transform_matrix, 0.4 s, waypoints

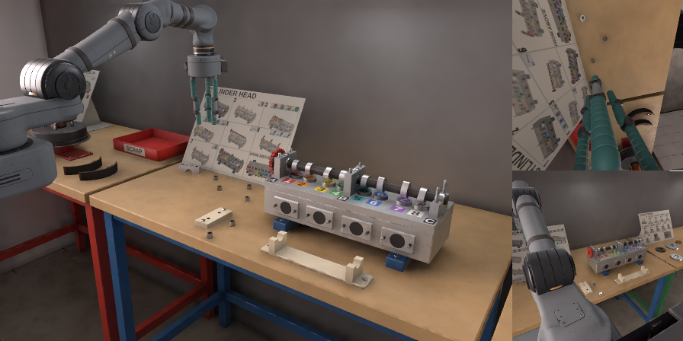R 717 22 1021, 1 -1 -100, -85 -52 0, 40. Base. Camera -320 -944 1359, 75 56 -34, 60 -80 0
matrix: 0.520 -0.854 0.007 0.717 -0.854 -0.520 -0.011 0.022 0.013 0.000 -1.000 1.021; gripper: 0.040
base: 0.000 0.000 0.000

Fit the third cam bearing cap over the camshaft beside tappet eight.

matrix: 0.520 -0.854 0.007 0.717 -0.854 -0.520 -0.009 0.020 0.011 -0.002 -1.000 1.022
base: 0.000 0.079 0.001
